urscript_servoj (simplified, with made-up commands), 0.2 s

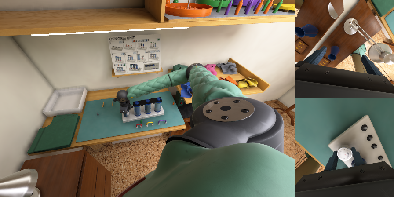R joints 56 57 -87 110 -117 73 19, 638 -299 79, 0 0 -100, 61 -79 0, 42. L joints 26 105 -21 134 104 -84 37, 470 496 513, 0 0 -100, 0 -100 0, 110. Torso joints 920. Base. Head -43 46. Camera 118 -52 840, 50 -47 -72, -68 -73 0
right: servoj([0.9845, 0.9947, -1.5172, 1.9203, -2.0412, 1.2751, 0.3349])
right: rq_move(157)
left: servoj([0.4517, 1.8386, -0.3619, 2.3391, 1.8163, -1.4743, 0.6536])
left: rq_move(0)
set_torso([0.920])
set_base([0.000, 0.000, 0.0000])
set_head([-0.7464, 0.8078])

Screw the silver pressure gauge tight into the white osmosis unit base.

right: servoj([0.9575, 0.9900, -1.4853, 1.9125, -2.0471, 1.2885, 0.7251])
right: rq_move(122)
left: servoj([0.4507, 1.8372, -0.3594, 2.3380, 1.8165, -1.4765, 0.6537])
set_base([0.000, 0.000, 0.0003])
set_head([-0.7445, 0.8072])
